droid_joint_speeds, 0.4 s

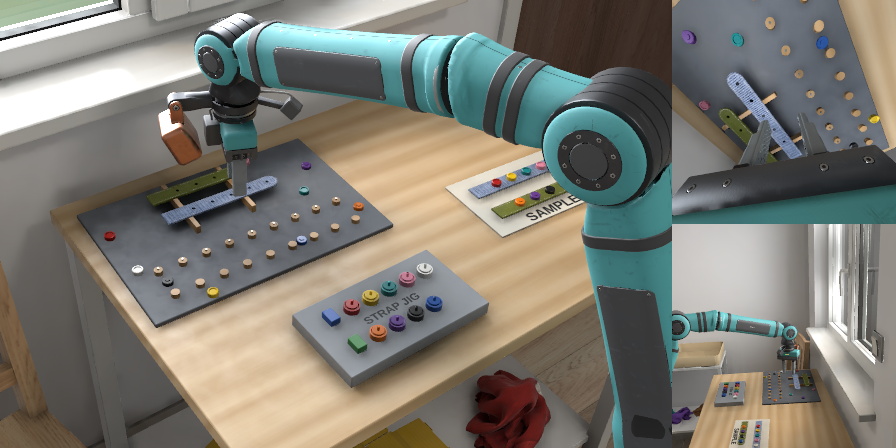R joints 1 18 87 0 75 -52, 834 -15 85, 0 0 -100, -77 63 0, 38. Base. Camera 91 809 923, 43 -64 -64, -81 -59 4

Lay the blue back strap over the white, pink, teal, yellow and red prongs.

[0.01, 0.13, -0.09, 0.00, -0.02, -0.61, 0.65, 0.000, 0.000, 0.000]
